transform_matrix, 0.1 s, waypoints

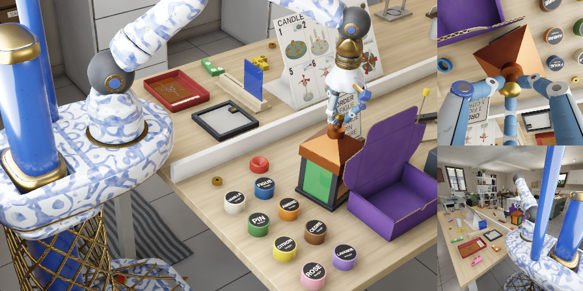R 492 -360 247, 2 -1 -100, -68 74 -2, 21, tips 0 -17 146, 16 10 145, -17 11 146. Base. Camera -476 -1129 1043, 49 64 -60, 80 -60 2
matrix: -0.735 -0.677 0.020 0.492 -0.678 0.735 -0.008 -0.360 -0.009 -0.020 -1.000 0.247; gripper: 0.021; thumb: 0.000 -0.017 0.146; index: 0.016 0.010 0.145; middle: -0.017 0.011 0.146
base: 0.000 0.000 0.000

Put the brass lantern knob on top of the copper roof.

matrix: -0.747 -0.664 0.013 0.490 -0.665 0.747 -0.010 -0.359 -0.003 -0.017 -1.000 0.246; gripper: 0.006; thumb: 0.000 0.008 0.131; index: -0.014 -0.003 0.125; middle: 0.015 -0.006 0.123
base: 0.001 0.000 0.000
